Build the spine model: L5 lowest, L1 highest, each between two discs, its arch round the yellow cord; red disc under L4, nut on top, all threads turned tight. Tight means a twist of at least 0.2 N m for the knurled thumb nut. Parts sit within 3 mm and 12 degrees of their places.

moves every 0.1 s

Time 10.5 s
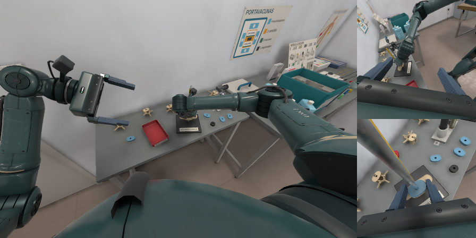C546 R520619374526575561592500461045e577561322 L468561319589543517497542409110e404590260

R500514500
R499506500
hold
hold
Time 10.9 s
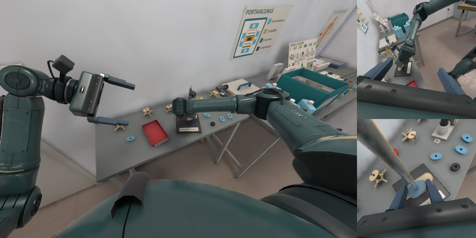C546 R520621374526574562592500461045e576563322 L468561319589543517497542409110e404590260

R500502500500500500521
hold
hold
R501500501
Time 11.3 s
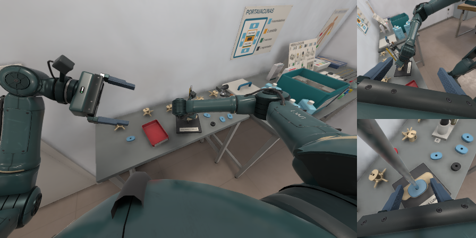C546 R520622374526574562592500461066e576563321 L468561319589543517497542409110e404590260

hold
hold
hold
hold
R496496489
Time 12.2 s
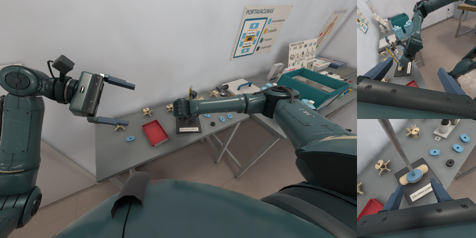C546 R518614361516577562597500475066e580560321 L468561319589543517497542409110e404590260

R514469480493473501500
R517468483492471500500
R518468482492470500500
R519468481492470499500e544474471
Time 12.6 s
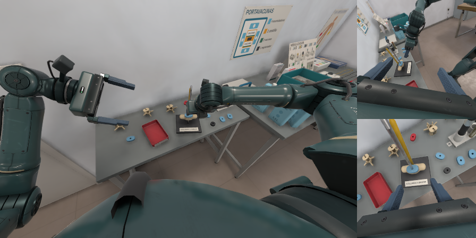C546 R526600353490584554598500518066e602550312 L468561319589543517497542409110e404590260

R519468481492470498500e538476470
R519468481492470497500
R518470481493471497500
R515475485495476497500
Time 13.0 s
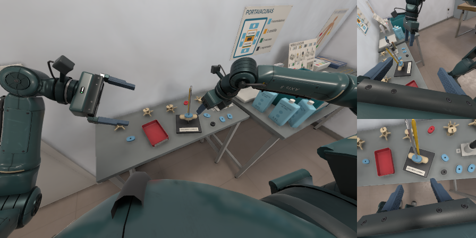C546 R534586345474589537582500558066e616542299 L468561319589543517497542409110e404590260

R511483489496483498500
R505491494498491499500
hold
hold
hold
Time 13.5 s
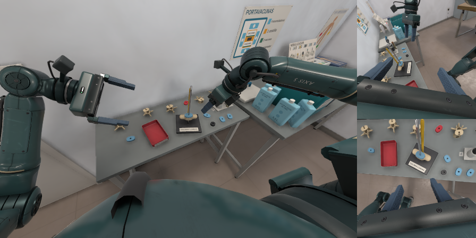C546 R536583343471590532575500567066e619540295 L468561319589543517497542409110e404590260

hold
hold
B503496497
B509490491
B515483485
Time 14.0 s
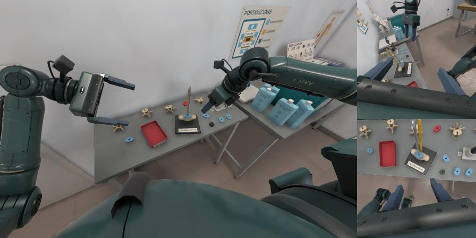C546 R536583343472590532575500566066e620541296 L468561319589543517497542409110e404590260

B521477480
R501501501 B525472475
B528469472
B529466470
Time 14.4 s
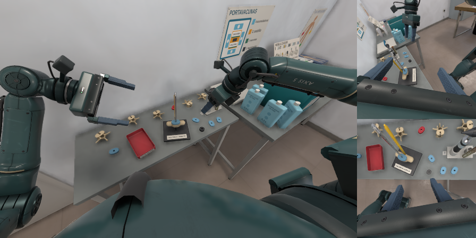C546 R536583343472590532575500566066e619540295 L468561319589543517497542409110e404590260

B530466470
B529467471
B527469473
B524473476
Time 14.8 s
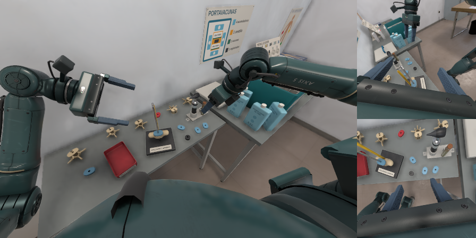C546 R536583343472590532575500566066e619540295 L468561319589543517497542409110e404590259

B519478480
B514484486
B508491492
hold
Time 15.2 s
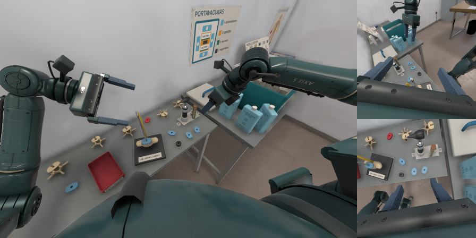C546 R536583343471590532575501566066e619540295 L468561319589543517496542409110e404590259

hold
L488507492497501503460 B500500500
L476517487493501507460
L466524481490501511460
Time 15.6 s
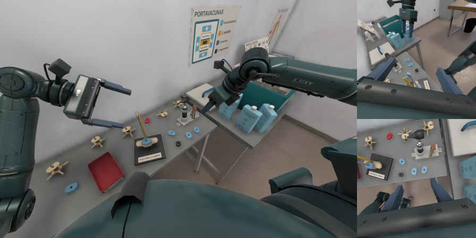C546 R536583343471590532575500566066e619541295 L465564317587547514494539408102e401589257

L459528476489502513500e472488477
L456529475488503514500e466481473
L455530476488502515500e463473470
L454530479488502515500e466468472
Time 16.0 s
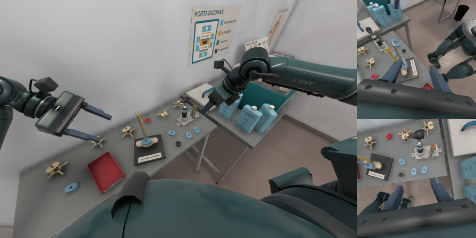C546 R536583343471590532575500566066e619541295 L447576307577564503486521403067e387581245

L452530481489502515500e473469476
L452531485491503515500e480473480
L451531488494503515500e484475482
L450531492499504515500e489483484
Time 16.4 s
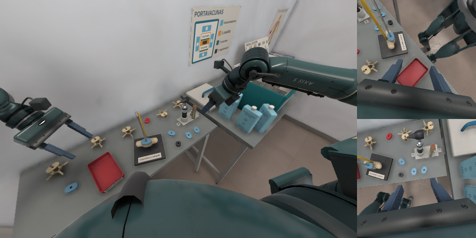C546 R536583343471590532575500566066e619540295 L423591299558581489479501402066e377569236

L451531495502505515500e493491486
L451532498503505515500
L451531501504505515500
L451531503504505514500
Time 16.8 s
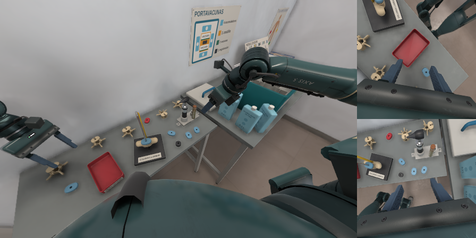C546 R536583343471590532575500566066e619540295 L402605298538592489471500404066e374566230

L450530505504505514500
L450530506505505514500
L450531506505505514500
L451530506505505514500
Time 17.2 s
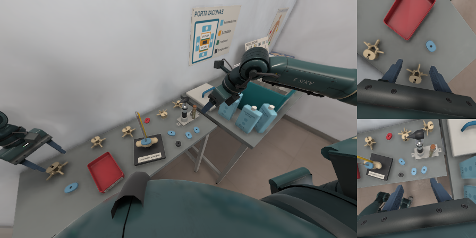C546 R536583343471590532575500566066e619540295 L380618300518598493464500407066e374566229

L454528506506505513500
L462523505505504511500
L471517504504503508500
L486510503503501505500
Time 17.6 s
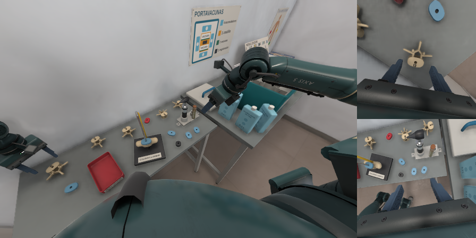C546 R536583343472590532575500566066e619540295 L363629302502600499458500409066e375568229

L496503501501500502500
hold
hold
hold
hold
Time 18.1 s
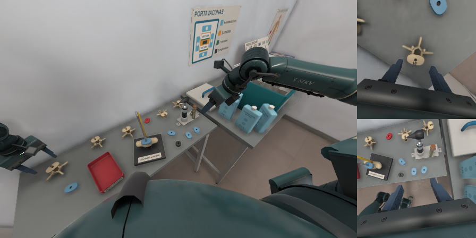C546 R536583343472590532575500566066e619540295 L362629302500600500458500409066e375568229

L500511501
L501521502500501500500
L501525502
L500523501
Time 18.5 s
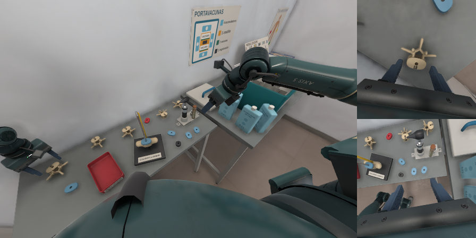C546 R536583343472590532575500566066e619540295 L362637303500600500457500410066e376571230

L500519500
L500514500
L500507500
hold
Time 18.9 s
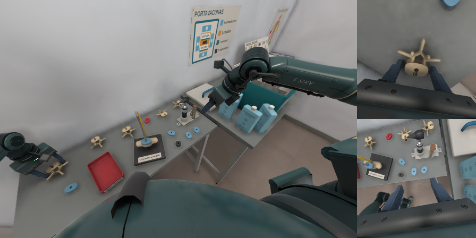C546 R536583343472590532575500566066e619540295 L362643303500600500457500410066e377573231

hold
L500500500500500500482
hold
hold
hold
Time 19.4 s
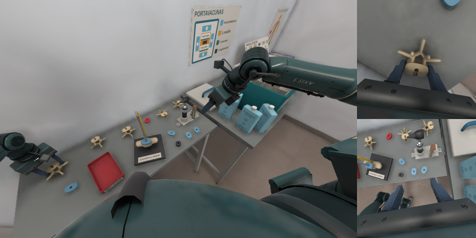C546 R536583343472590532575500566066e619540295 L362643303500600500457500410051e377573231

hold
hold
L500500500500500500497
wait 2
L500487500500500500495
L501476499500498500500
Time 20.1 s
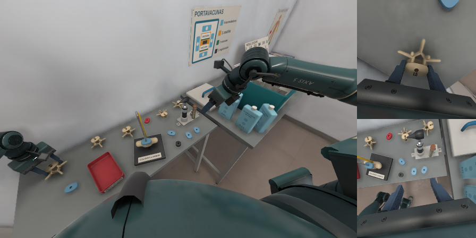C546 R536583343472590532575500566066e619540295 L362639303500600500457500410050e377573231

L505475493501490500500
L511482487501481500500
L514491481500474500500
L515497480500470499500
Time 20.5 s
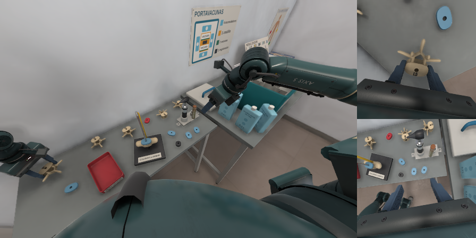C546 R536583343471590532575500566066e619540295 L367633297499600500487500401050e375569224

L514500483500468499500
L510500487500468499500
L504500493500468499500
L498500501500469500500
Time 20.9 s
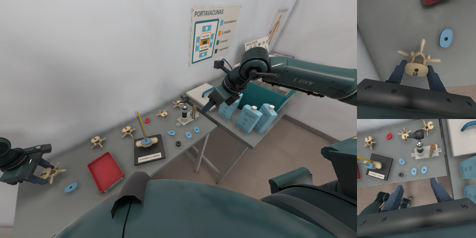C546 R536583343471590532575500566066e619540295 L370633292500600500535500406050e374568218

L493500508500468500500
L488500514500468500500
L486501516501470500500
L487504515501473500500
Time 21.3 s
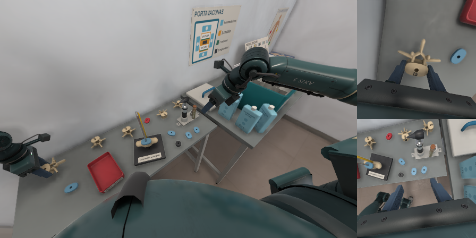C546 R536583343472590532575500566066e619540295 L366633297500600500569500428050e375571223

L491511511500482500500
L494516507
L497511503500499501500
L499504501
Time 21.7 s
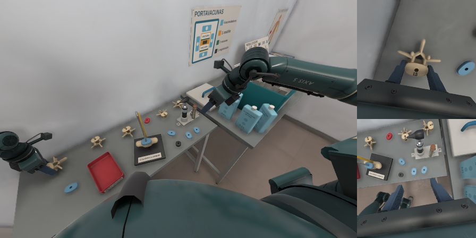C546 R536583343472590532575500566066e619540295 L363638301499600500580500440050e378575228

hold
hold
L500504500
L500508500
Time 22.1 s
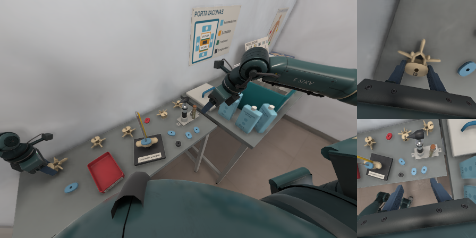C546 R536583343472590532575500566066e619540295 L363640301499600500580500440050e378575228

L500510500
L500509500e500500501
L500506500
L500501500
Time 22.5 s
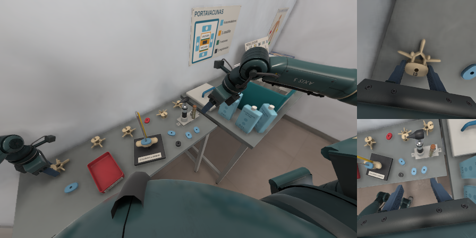C546 R536583343472590532575500566066e619540295 L363643301499600500580500440050e378576228

hold
hold
L500500500500500500516
hold
hold
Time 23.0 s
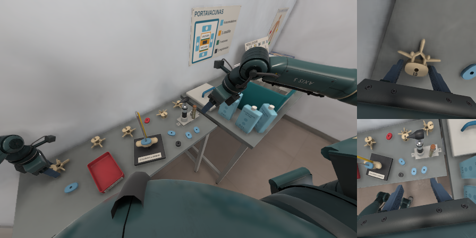C546 R536583343472590532575500566066e619540295 L363643300499600500580500440066e378576228

hold
hold
hold
L501500501507500495500
L502499501513501490500
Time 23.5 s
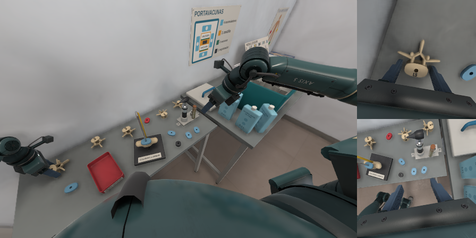C546 R536583343471590532575500566066e619540295 L363643301504600507580500440066e378575226

L501499500515501488500
L501500501516500488500
L501500501516500488500
L501499501515500489500
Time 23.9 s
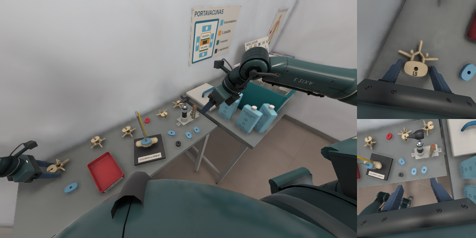C546 R536583343471590532575500566066e619540295 L364642301522593529580500440066e377575217

L500499501515500489500
L500499501516500488500
L501499501516500488500
L501499501515500489500
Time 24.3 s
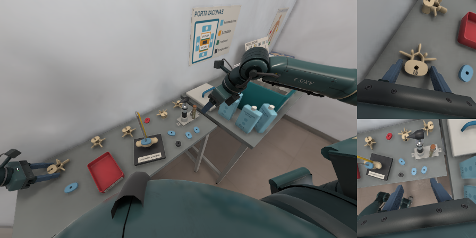C546 R536583343471590532575500566066e619540295 L364642301537578550580500440066e378577212

L501499501509500494500
hold
hold
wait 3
L500500500500500500482
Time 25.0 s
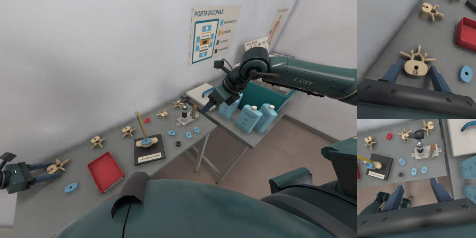C546 R536583343472590532575500566066e619540295 L364642302539574554580501440066e379579211

hold
hold
hold
hold
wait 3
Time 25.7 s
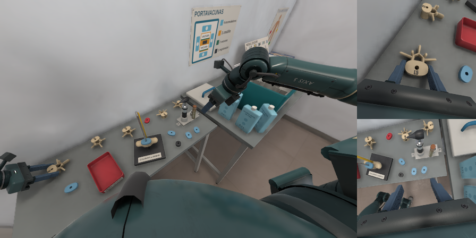C546 R536583343472590532575500566066e619540295 L364642302539574554580501440050e379579211

L501489500500500500495
L502477500500501500500
L507471502502504503500
L513472504506508508500
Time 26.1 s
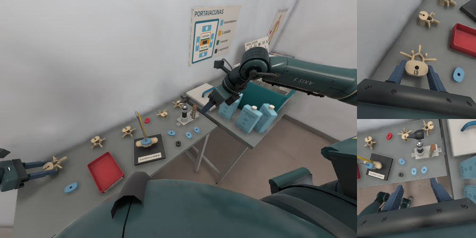C546 R536583343472590532575500566066e619540295 L365634302539575554579503438050e377575208

L519477506510514515500
L522481508514521521500
L524483508516527526500
L524483508517531529500
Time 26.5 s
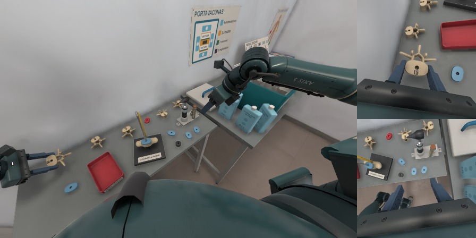C546 R536583343472590532575500566066e619540295 L374625305534575557552536422050e376570203

L525483508517534532500
L525483508517534532500
L525483508516534533500
L524484508515533533500
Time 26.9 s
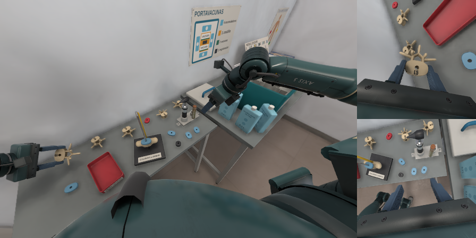C546 R536583343472590532575500566066e619540295 L385617308527574561484566427050e375567201

L524483508514534533500
L524484507512533533500
L524483506512533534500
L524483506511533534500
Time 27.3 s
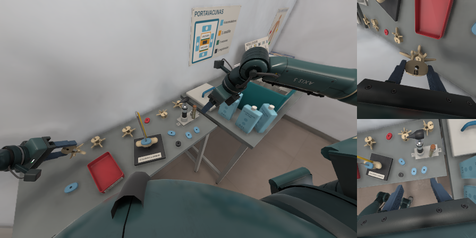C546 R536583343472590532575500566066e619540295 L396610312521574564423553465050e374565202

L525483506510533535500
L525483506509534536500
L524483505508534536500
L524482505507534536500
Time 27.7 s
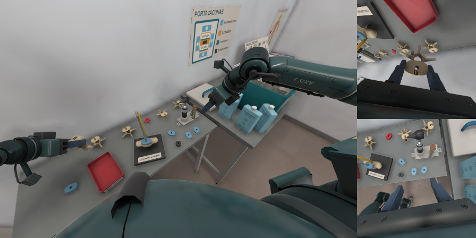C546 R536583343472590532575500566066e619540295 L407603314514574565402504517050e374566208

L523483505506533535500
L523483505505533535500
L523483504504533536500
L523482503504533536500
